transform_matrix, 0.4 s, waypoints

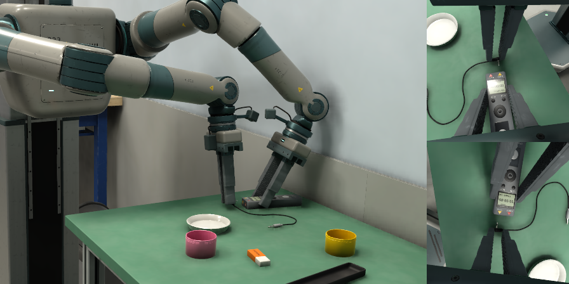R 582 173 23, 17 1 -98, 92 -36 16, 16. L 619 249 19, -17 -43 -89, -93 36 0, 39. Base. Camera 1657 -797 465, -74 63 -21, 64 77 4
right matrix: 0.355 0.919 0.173 0.582 0.933 -0.361 0.005 0.173 0.067 0.160 -0.985 0.023; gripper: 0.016
left matrix: -0.322 -0.931 -0.170 0.619 -0.828 0.364 -0.427 0.249 0.460 0.003 -0.888 0.019; gripper: 0.039
base: 0.000 0.000 0.000

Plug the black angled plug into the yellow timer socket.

right matrix: 0.375 0.919 0.118 0.584 0.925 -0.379 0.014 0.177 0.058 0.104 -0.993 0.019; gripper: 0.010
left matrix: -0.313 -0.935 -0.164 0.618 -0.832 0.354 -0.427 0.249 0.458 0.003 -0.889 0.018; gripper: 0.029
base: 0.001 0.000 0.000
